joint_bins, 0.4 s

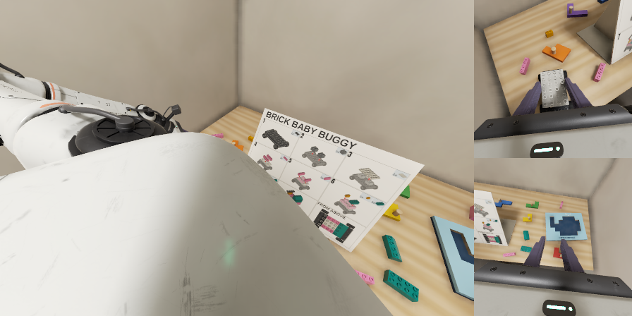R joints 105 66 -83 115 -93 70 27, 532 -234 324, 58 27 -77, 42 -91 0, 40. L joints 72 137 -115 112 -40 21 -69, 204 596 67, 64 2 -76, 4 -100 0, 63. Torso joints 372. Base. Head 63 47. Camera 106 70 541, 31 61 -73, 89 -45 0

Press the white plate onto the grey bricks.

128 128 128 128 128 128 128 80 130 131 128 129 128 129 126 105 128 128 128 128 128 128
